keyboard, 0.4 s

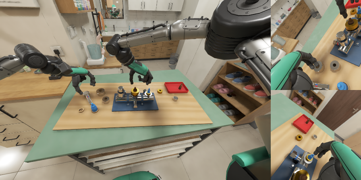R 29 296 397, 0 100 1, 100 0 7, 68, tips 15 5 124, 24 88 125, 7 88 125, -10 41 66, -21 39 60. L -240 300 349, 1 100 0, -41 1 -91, 58, tips 15 -10 124, 24 -83 125, 6 -83 125, -10 -41 66, -21 -39 60. Base. Head -11 36. Camera 1333, 1 67 75, 100 -2 0

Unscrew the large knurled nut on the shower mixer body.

R> a19 f6 s3 e7 L> s1
